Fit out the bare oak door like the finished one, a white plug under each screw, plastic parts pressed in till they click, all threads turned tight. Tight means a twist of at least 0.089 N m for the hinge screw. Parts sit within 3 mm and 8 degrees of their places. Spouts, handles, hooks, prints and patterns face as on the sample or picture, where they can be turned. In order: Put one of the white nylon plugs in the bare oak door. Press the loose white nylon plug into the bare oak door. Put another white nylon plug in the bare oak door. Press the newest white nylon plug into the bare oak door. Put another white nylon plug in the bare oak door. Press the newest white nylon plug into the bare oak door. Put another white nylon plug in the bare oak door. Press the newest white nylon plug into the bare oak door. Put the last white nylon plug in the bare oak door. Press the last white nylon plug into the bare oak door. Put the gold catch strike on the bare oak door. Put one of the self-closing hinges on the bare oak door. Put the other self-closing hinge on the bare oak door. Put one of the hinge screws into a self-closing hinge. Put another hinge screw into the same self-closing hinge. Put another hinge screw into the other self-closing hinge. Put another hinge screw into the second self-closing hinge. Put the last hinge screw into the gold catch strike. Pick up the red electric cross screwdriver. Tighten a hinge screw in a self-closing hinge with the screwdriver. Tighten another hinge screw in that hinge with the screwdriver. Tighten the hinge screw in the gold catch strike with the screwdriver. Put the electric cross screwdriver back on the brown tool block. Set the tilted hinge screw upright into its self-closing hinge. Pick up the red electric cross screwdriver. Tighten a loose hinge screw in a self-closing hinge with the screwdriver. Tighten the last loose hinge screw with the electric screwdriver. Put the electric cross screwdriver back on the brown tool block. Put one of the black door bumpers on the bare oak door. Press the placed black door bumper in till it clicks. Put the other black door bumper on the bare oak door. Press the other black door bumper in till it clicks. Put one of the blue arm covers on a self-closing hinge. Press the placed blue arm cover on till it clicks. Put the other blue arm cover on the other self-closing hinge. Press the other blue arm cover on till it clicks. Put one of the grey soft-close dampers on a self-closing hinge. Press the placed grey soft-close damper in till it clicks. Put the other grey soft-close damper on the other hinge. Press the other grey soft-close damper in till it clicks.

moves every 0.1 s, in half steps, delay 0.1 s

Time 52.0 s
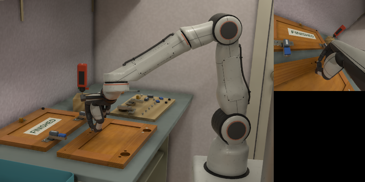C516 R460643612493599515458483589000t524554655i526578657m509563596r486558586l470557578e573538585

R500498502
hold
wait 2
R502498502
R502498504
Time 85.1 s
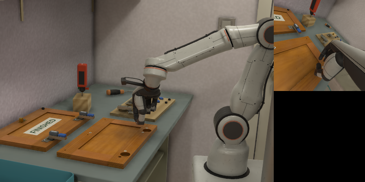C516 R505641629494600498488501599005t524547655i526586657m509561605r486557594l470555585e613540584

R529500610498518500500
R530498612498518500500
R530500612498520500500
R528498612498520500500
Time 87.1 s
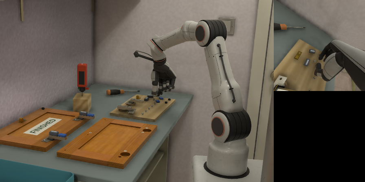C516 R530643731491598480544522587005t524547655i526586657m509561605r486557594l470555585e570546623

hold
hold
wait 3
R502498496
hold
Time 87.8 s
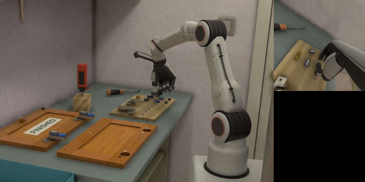C516 R530643731490598481545521587005t524547655i526586657m509561605r486557594l470555585e570546623

R500498496
hold
hold
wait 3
R492502503
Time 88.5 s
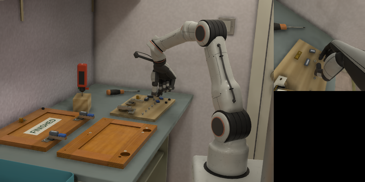C516 R530643731491598481545521587005t524547655i526586657m509561605r486557594l470555585e570546622

R487508507
R484514505
R488514503
R494508501
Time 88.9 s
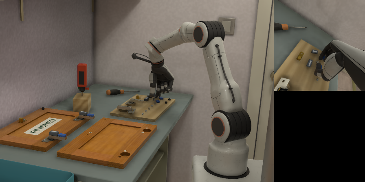C516 R527645732491598481545521587005t524547655i526586657m509561605r486557594l470555585e569547624

hold
hold
Rt500503500i500497500
Rt500506500i500495500
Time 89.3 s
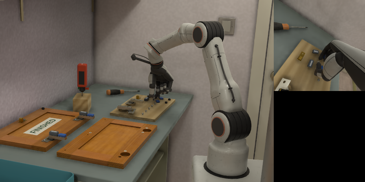C516 R527646732491598481545521587005t524547655i526586657m509561605r486557594l470555585e568548625

Ri500494500
Rt500504500i500494500
Rt500503500i501494500
Rt500503500i501494500
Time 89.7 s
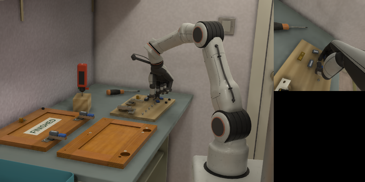C516 R527646732491598481545521587000t524553655i526579658m509561605r486557594l470555585e568548625

Rt500499499i500498498
Rt501501498i500498497m500501498r500500497l500500498
Rm500500496r500500496l501500496
Rt501504499i501497500m500500495r500500496
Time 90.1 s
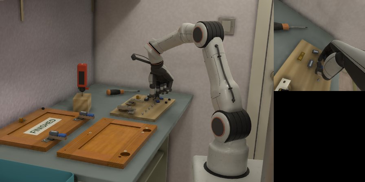C516 R527646732491598481545521587000t524553654i526577656m509562604r486557592l470555583e568548625

Ri500497500m500500495r500501496l501501497
Rl500501497
Rm500500498r499501497
hold
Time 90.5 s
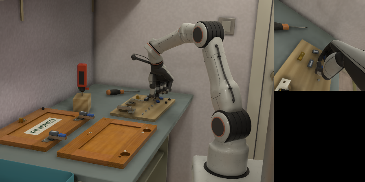C516 R527646732491598481545521587000t525553655i526577658m509562598r486558588l470557579e568548625

hold
R500496498
R500492498
R500486500
R502484500
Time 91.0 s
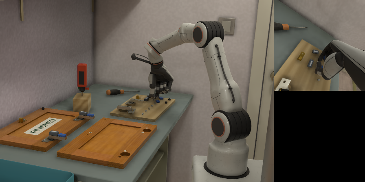C516 R527645732491598481545521587000t525553655i526577658m509562598r486558586l469557578e568548625

R502482496
R499480490
R496478482502498500500
R493486466502494500500
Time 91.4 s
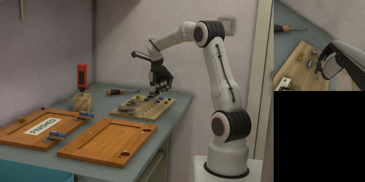C516 R527642732490598481545521587000t525553655i526577658m509562598r486558586l469557578e569547624

R490494449504492502500
R486498429504490502500
R483496415506488501500
R480498401506486501500
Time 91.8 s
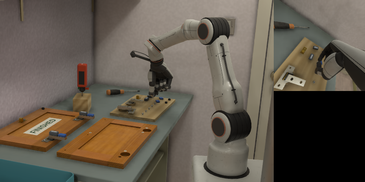C516 R524641722491598484540519590000t525553655i526577658m509562598r486558586l469557578e572543615

R479498395506486501500
R479500393506484501500
R477498394506484501500
R477500392504484502500
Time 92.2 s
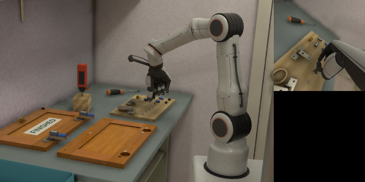C516 R520641700491599489529513595000t525553655i526577658m509562598r486558586l469557578e580538598

R479500393504484502500
R479500391504484502500
R477498392504484502500
R475500394504484502500
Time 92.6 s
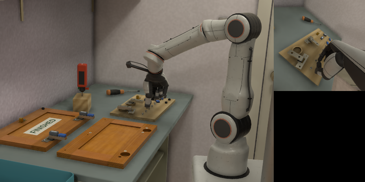C516 R516641677492599494518508598000t525553655i526577658m509562598r486558586l469557578e591537584

R477500396502484500500
R477500396502484500500
R477500396504484500500
R477500394504484500500
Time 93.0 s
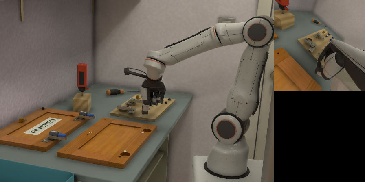C516 R511641655492600498506502600000t525553655i526577658m509562598r486558586l469557578e604538578

R475500394502484500500
R475500394502484500500
R475500394502484500500
R475500396502484498500
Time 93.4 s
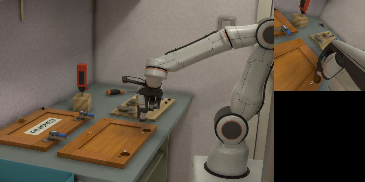C516 R506641632492600503495496600000t525553655i526577658m509562598r486558586l469557578e613540583

R475500394502484498500
R475500392502484498500
R475500392502484498500
R475500394502484498500
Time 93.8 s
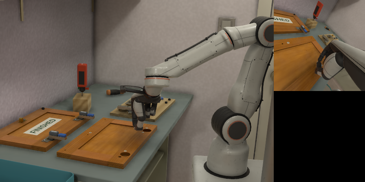C516 R502641612492599507485492599000t525553655i526577658m509562598r486558586l469557578e610539591

R477502394504484496500
R475500392504482496500
R475500394502484498500
R475500398502484498500
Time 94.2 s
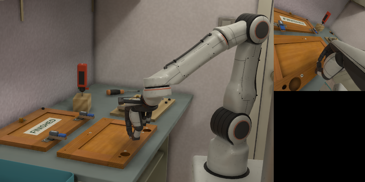C516 R497641587492599512472486595000t525553655i526577658m509562598r486558586l469557578e598537592

R478500404502486496500
R481500417502488496500
R484500433502490498500
R488502453500492498500
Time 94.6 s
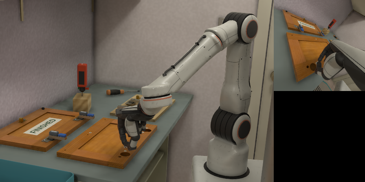C516 R493641567493599516462483591000t525553655i526577658m509562598r486558586l469557578e586537585

R491504469498494498500
R495510484
R500512496
R500508502
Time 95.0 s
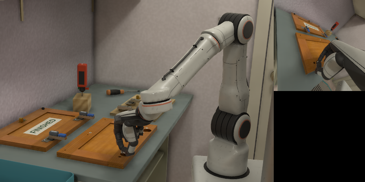C516 R491642559493598516458483589000t525553655i526577658m509562598r486558586l469557578e582537582

R500502502
hold
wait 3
R500500504
hold
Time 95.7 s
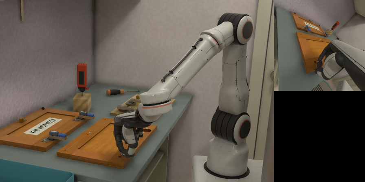C516 R491643559493599515458483589000t525553655i526577658m509562598r486558586l469557578e582537581

hold
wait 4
R498500500
R494502499
R492504497
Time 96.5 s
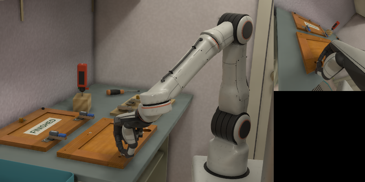C516 R490644559493599515458483589000t525553655i526577658m509562598r486558586l469557578e582537581

R492504499
R496502500
R500502500
hold
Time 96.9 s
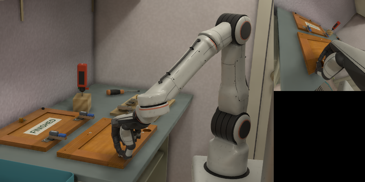C516 R489645558493599515458483589000t525553655i526577658m509562598r486558586l469557578e580537580

R500502502
hold
hold
R502500502
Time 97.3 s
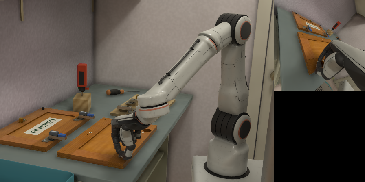C516 R489645558493599515458483589000t525553655i526577658m509562598r486558586l469557578e580537580

hold
R502500502498500500500
R502500502496500498500
R500500502487500493500
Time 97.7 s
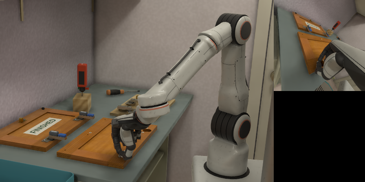C516 R489645558493599514458484589000t525553655i526577658m509562598r486558586l469557578e580537580

R498500504477500490500
R497500508471500488500
R497498510469500487500
R497498510469500485500
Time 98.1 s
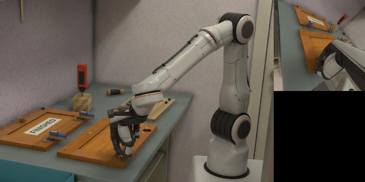C516 R489646558501600498458503590000t525553655i526577658m509562598r486558586l469557578e583537583

R497498510471500486500
R499498508481500494500
hold
R502500502500500500500
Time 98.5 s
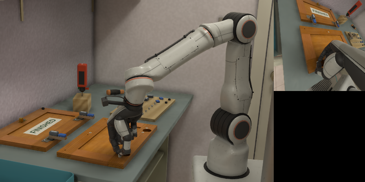C516 R489645558509598480458522588000t525553655i526577657m509562598r486558586l469557578e586537586

hold
Rt499502499i500498499m500500499
Rt500501500i500499500m500500499
R500498500t500499500i500501500m500500501
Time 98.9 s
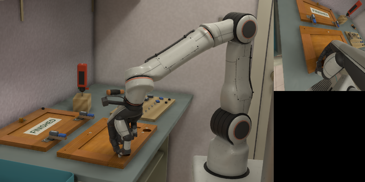C516 R489645558509598481458522588000t524554655i526577657m509562597r486558586l469557578e587537586

Ri500502500m500500501
Rt500497500
Rt500497500i499503500
Rt500494500i499507500m500500501r500500502l500500501
